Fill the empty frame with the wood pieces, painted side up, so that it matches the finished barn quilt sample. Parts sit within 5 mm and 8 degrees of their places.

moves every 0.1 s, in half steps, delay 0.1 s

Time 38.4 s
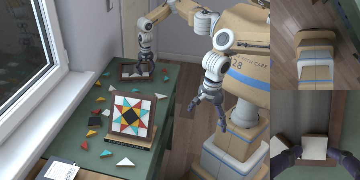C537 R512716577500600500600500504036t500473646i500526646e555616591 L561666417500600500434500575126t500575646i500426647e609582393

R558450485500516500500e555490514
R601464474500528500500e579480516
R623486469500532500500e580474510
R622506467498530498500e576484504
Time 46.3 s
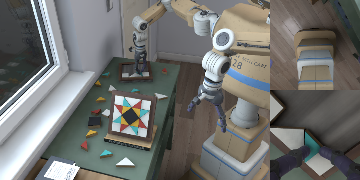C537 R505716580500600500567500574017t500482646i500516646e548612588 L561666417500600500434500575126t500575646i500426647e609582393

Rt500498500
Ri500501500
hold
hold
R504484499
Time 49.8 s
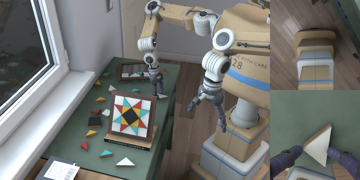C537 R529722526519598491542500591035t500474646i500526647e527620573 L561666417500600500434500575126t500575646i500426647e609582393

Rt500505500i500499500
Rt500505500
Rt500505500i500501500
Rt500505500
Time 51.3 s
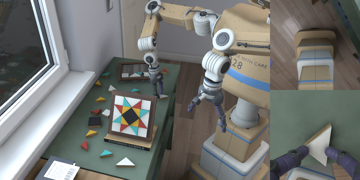C537 R529721526519598491542500591023t500483646i500523647e527620574 L561666417500600500434500575126t500575646i500426647e609582393

R497444521500516500500t500507497i500488496
R489432558500536500500t500506498i500489497
R480438592500550500500t500507497i500487496e598466568
R473460614500554500500t500509496i500485495e598472556
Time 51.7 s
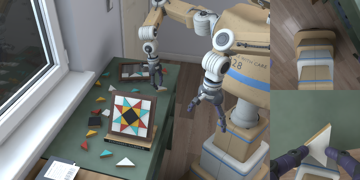C537 R527709534517598488558500582023t500483646i500523647e536615581 L561666417500600500434500575126t500575646i500426647e609582393

R471480622500556500500t500510496i500483494e583480538
R469490626502556500500t500509496i500486495e560484521
R469496626502556500500t500510496i500484494e543490514
R471500624502554500500t500509497i500485495e528496510
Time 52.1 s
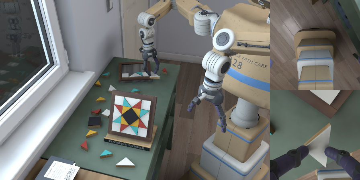C537 R519706561511598482586500551023t500483646i500522647e554610590 L561666417500600500434500575126t500575646i500426647e609582393

R471506622502552502500t500510496i500483494
R472512616502550502500t500512495i500482493
R477514597502542502500t500513495i500480493
R484514567502526502500
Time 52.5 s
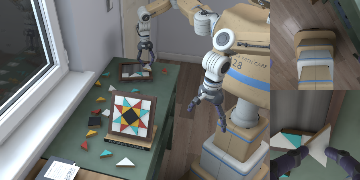C537 R513708587503598479599500514023t500483646i500522647e557610591 L561666417500600500434500575126t500575646i500426647e609582393

R492510540502514502500i500480492
R499502516
R501498504502502500500t500511496i500483494
Rt500507497i500489496
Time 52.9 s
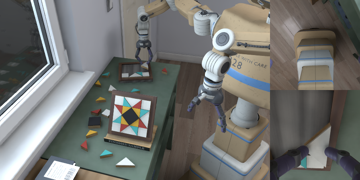C537 R511710594501598479600500505023t500483646i500522647e554612590 L561666417500600500434500575126t500575646i500426647e609582393

Rt500505498i500491497
R504500497
R502506498500502502500
R500512500500504502500t500506498
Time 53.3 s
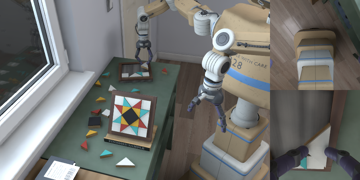C537 R510711594501598479600500504023t500482646i500522647e554612590 L561666417500600500434500575126t500575646i500426647e609582393

R502518500500502500500
R502520500
R502518500
R506512499
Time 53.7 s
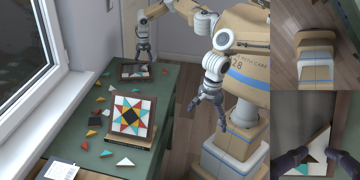C537 R510715594501598479600500503023t500482646i500522647e552614590 L561666417500600500434500575126t500575646i500426647e609582393

R508506497
R508502497
R508498499
R508498499
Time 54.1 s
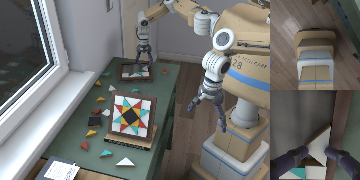C537 R511717594501598479600500503023t500482646i500522647e552615590 L561666417500600500434500575126t500575646i500426647e609582393

hold
R504498499
hold
hold
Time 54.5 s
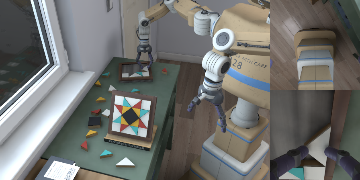C537 R511718594501598479600500503023t500482646i500522647e553615590 L561666417500600500434500575126t500575646i500426647e609582393

hold
Rt500502499i500494498
Rt500496500i500500499
Rt500492500i500504500
Rt500492500
hold
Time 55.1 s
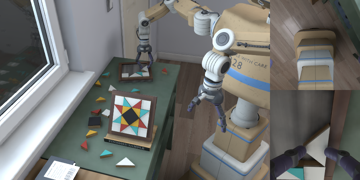C537 R511718594501598479600500503029t500477646i500523646e553615590 L561666417500600500434500575126t500575646i500426647e609582393

hold
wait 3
R504492499
R504472499e507496503
R514452498504498499500
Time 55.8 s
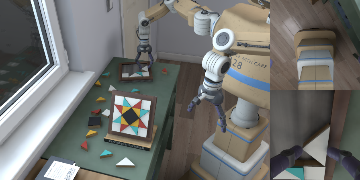C537 R511717594501598479600500503036t500473646i500526646e553615590 L561666417500600500434500575126t500575646i500426647e609582393

R556450493512494500500
R598460493518488501500
R618482492521486503500
R614506492521488503500
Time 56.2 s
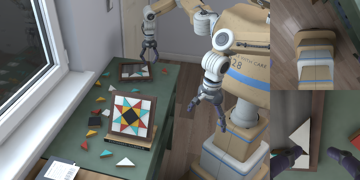C537 R522708593501599488600500508036t500473646i500526646e567608593 L561666417500600500434500575126t500575646i500426647e609582393

R588518492514492500500
R558518493508494499500e526490498
R528510498e506492499
R512502500500500500500e502496500
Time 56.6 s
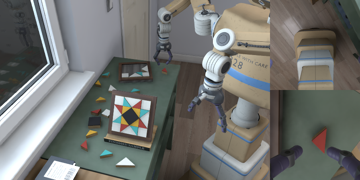C537 R541711592500600500599500514036t500473646i500526646e582604593 L561666417500600500434500575126t500575646i500426647e609582394

hold
hold
R502510498t500505500i500495500
R502524498
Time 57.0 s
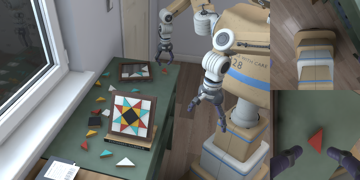C537 R542712592500600500599500514036t500473646i500526646e582604593 L561666417500600500434500575126t500575646i500426647e609582393

R502532498
R504532497i500497499
R502524498t500506498i500491497
R502510500t500503499i500496499
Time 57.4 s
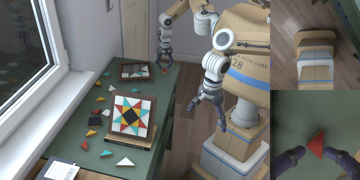C537 R542719592500600500599500514027t500478646i500521646e580608594 L561666417500600500434500575126t500575646i500426647e609582393

R504502497t500507498i500491497
Rt500498501i500503502
R502498500i500504502
hold
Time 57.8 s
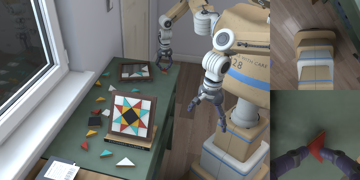C537 R542721592500600500599500514014t500483644i500514644e579609594 L561666417500600500434500575126t500575646i500426647e609582393

Ri500505502
Ri500505502
hold
Ri500503501
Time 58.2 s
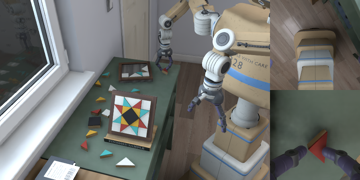C537 R542720592500600500599500514023t500480646i500519646e579609594 L561666417500600500434500575126t500575646i500426647e609582393

hold
hold
Ri500499500
hold
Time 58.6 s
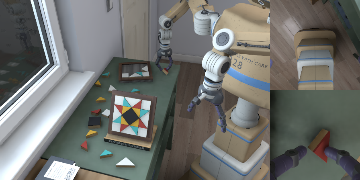C537 R542721592500600500599500514026t500480646i500522647e579610594 L561666417500600500434500575126t500575646i500426647e609582393

Rt500504500
Ri500499499
Rt500504500
Rt500504500
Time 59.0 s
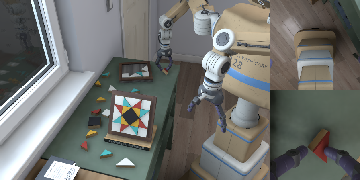C537 R542721592500600500599500514023t500482646i500522647e579610594 L561666417500600500434500575126t500575646i500426647e609582393

Rt500504500
Rt500504500
Rt500500499i500499500
Rt500503498i500492498
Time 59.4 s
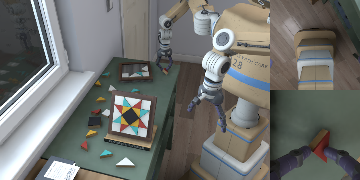C537 R542721592500600500599500514018t500487646i500521646e579610594 L561666417500600500434500575126t500575646i500426647e609582393

hold
Rt500504499i500492498
R502496500
R502494500
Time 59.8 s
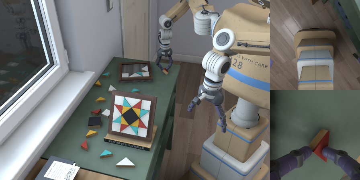C537 R542721592500600500599500514015t500487645i500518646e579609594 L561666417500600500434500575126t500575646i500426647e609582393

R502484500
R502466500
R485446496500488500500t500503500i500496499
R460430492500468500500t500504499i500495499e477462494
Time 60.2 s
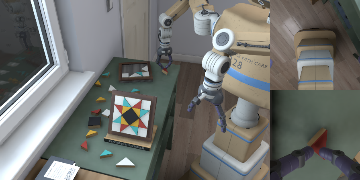C537 R542715592500600500599500515006t500490644i500513644e579604593 L561666417500600500434500575126t500575646i500426647e609582393

R431440487500452500500t500501502i500500502e450474494
R402464481500440500500t500500502i500500502e416492493
R391488479500438500500t500501502i500500502
R431500487500460500500t500503501i500497501
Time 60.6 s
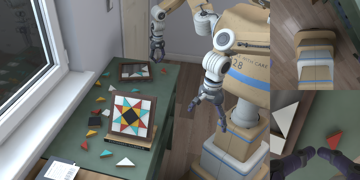C537 R527706589500600500589500546003t500492645i500512646e570601592 L561666417500600500434500575126t500575646i500426647e609582393

R479500493t500503500i500496500
Ri500496500
Ri500495500
Ri500495500
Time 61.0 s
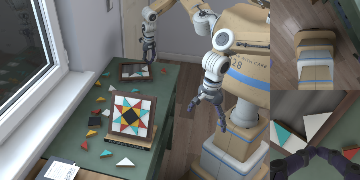C537 R518706587500600500579500561000t500495646i500509647e561602591 L561666417500600500434500575126t500575646i500426647e609582393

Rt500505498i500494497
R502492500t500504498i500495497
R504472499500502500500t500499499i500500498
R514462502500510500500t500490500i500507500
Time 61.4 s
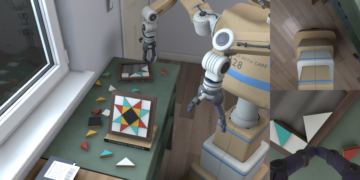C537 R518706587500600500580500561000t500495646i500508647e561602591 L561666417500600500434500575126t500575646i500426647e609582393

R546480509500532500500t500486500i500511500
R577508516500552500500t500487500i500511500
R588534519498558500500t500493500i500508500e567520512
R582546518498550500500
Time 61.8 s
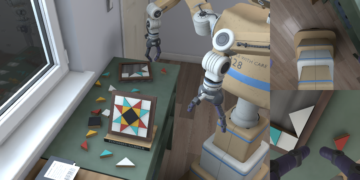C537 R527703589500600501591500541017t500482646i500516646e570599592 L561666417500600500434500575126t500575646i500426647e609582393

R563542512500536500500
R542526508500520500500
R521508503
hold
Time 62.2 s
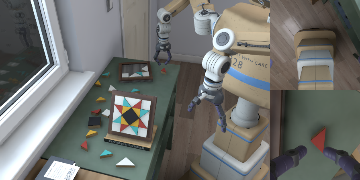C537 R540712592500600500599500515024t500480646i500520646e580604593 L561666417500600500434500575126t500575646i500426647e609582393

hold
R502498500
hold
R502500500
R502512500
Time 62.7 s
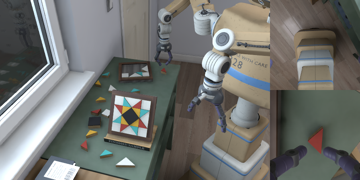C537 R541712592500600500599500514024t500480646i500520646e581604593 L561666417500600500434500575126t500575646i500426647e609582393

R502524498
R502530498
R502532498
R504522497
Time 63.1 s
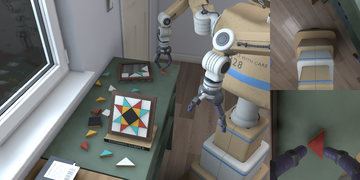C537 R541718592500600499599500514024t500480646i500520646e579607594 L561666417500600500434500575126t500575646i500426647e609582393

R504512499
hold
hold
Rt500501500
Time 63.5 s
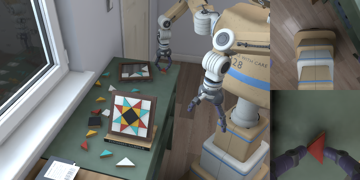C537 R541721592500600500599500515024t500480646i500520646e578610594 L561666417500600500434500575126t500575646i500426647e609582393

Rt500505500i500496500
hold
Rt500505500i500496500
Rt500505500i500496500
Rt500505500i500495500
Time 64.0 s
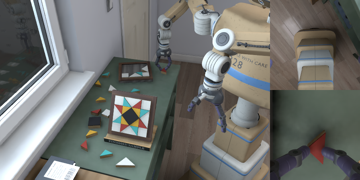C537 R541721592500600500599500514016t500485646i500517646e578610594 L561666417500600500434500575126t500575646i500426647e609582393

Rt500505500
Rt500505500i500501500
R502500500t500504498i500494498
Rt500508496i500486495
Rt500512493i500479491
Ri500479491
hold
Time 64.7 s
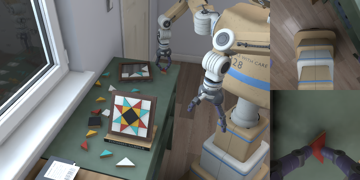C537 R541721592500600500599500514012t500488646i500516647e578609594 L561666417500600500434500575126t500575646i500426647e609582393

R502498500
R502496500
R502484500500498500500
R502466500e510484498
R487446496500488500500e499472496
